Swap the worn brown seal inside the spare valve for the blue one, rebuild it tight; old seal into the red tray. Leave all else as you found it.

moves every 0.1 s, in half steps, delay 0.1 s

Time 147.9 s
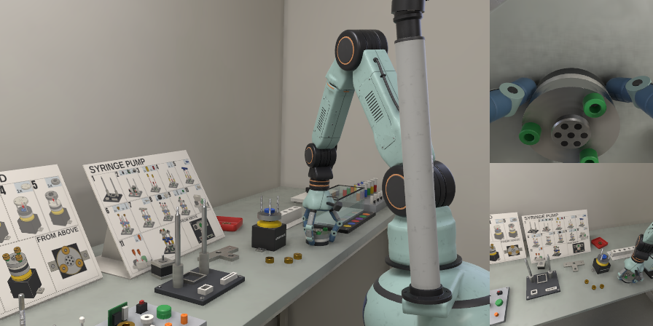C507 R557603619500600500400500502064t500460646i535520646m465520646e573467574

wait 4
R500498502
hold
hold
hold
R500484500
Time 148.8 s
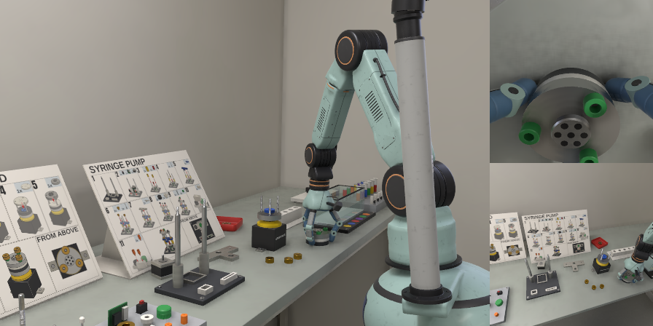C507 R557603619500600500400500502064t500460646i535520646m465520646e573467574

R500468500
R500460500
R501458498
R500458498
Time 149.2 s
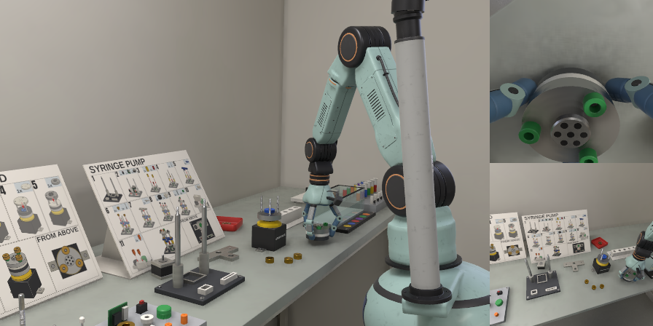C507 R557597619500600500400500502064t500460646i535520646m465520646e576464569

R500464500
R500478500
hold
hold
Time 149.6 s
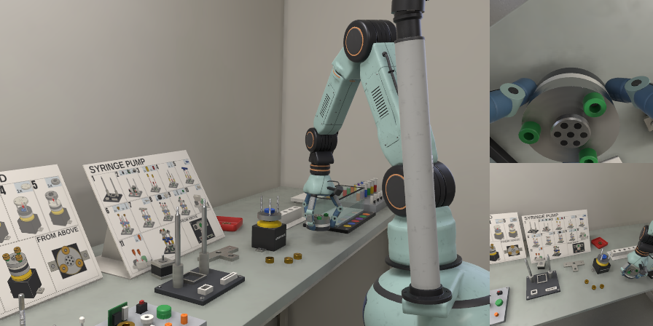C507 R557591619500600500400500502064t500460646i535520646m465520646e577462565

hold
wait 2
R500498500
hold
R500498500
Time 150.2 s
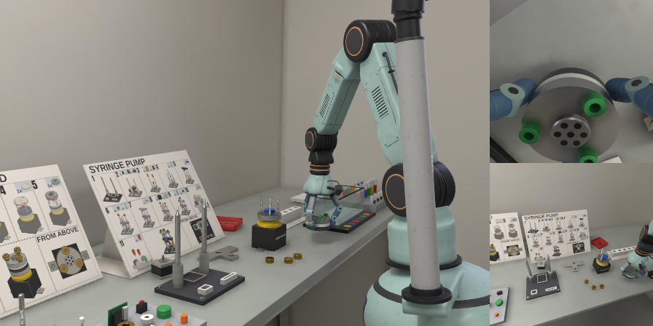C507 R557591619500600500400500502064t500460646i535520646m465520646e577463566

hold
hold
R500478500
R500458500500498498500
R500436498
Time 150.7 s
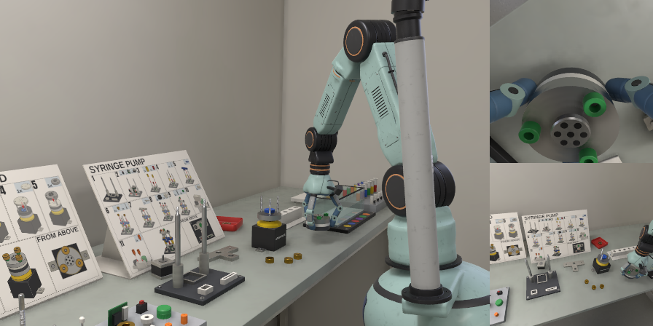C507 R557589620500600500400500502064t500460646i535520646m465520646e578461563

R500418498
R498404499
R491400496
R464414488500498500500
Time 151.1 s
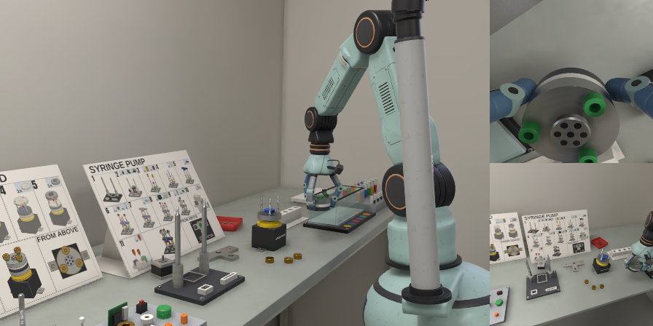C507 R556571619500600500400500501064t500460646i535520646m465520646e583457552

R437434481
R416462476
R407486474
R404496473
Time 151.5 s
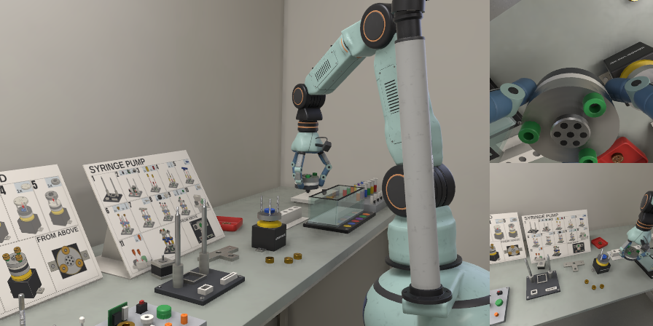C507 R542559615501600500400501500064t500460646i534520646m465520646e582457549

R406498472
R421502474499498502500
R437508481
R462516489
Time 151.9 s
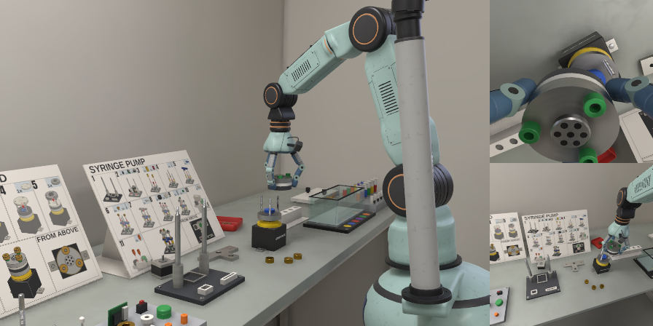C507 R523560609501600500400501500064t500460646i534520646m465520646e575459552

R483522496
R498514499
hold
R500496500
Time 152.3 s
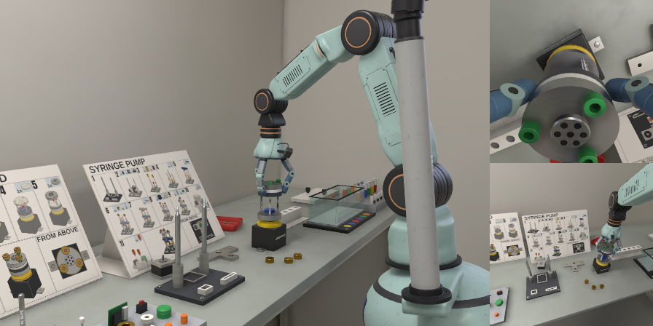C507 R520564608501600500400501500064t500460646i534520646m465520646e573460553

hold
Rm520490494
R502500500502498500500
R502506500
